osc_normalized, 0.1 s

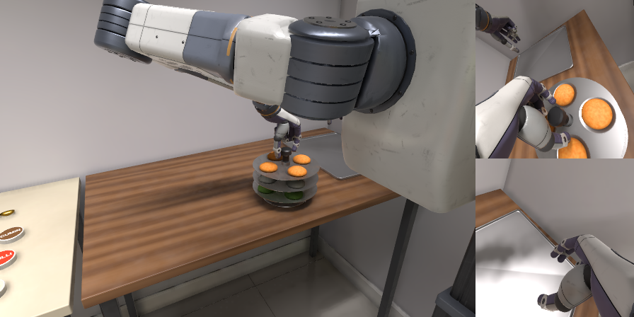R 590 -328 155, 0 0 -100, 17 -99 0, 66, tips 15 6 124, 24 87 126, 6 87 125, -10 40 66, -21 39 59. L 430 10 153, 0 1 -100, -25 97 1, 35, tips 15 -12 125, 15 -81 125, 6 -43 74, -10 -40 66, -21 -40 60. Base. Camera -208 463 484, 83 -38 -42, -43 -90 -3

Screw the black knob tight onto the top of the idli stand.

[0.000, 0.000, 0.000, 0.000, 0.000, 0.000, -0.38, 0.000, 0.000, 0.000, 0.000, 0.000, 0.000, 0.000, 0.000, 0.000, 0.000, 0.000, 0.000, 0.000, 0.000, 0.000, 0.004, -0.002, 0.000, 0.003, 0.005, 0.181, 0.26, 0.000, 0.000, 0.000, 0.000, 0.000, 0.000, 0.000, 0.000, 0.000, 0.000, 0.000, 0.000, 0.000, 0.000, 0.000, 0.000, 0.000, 0.000]
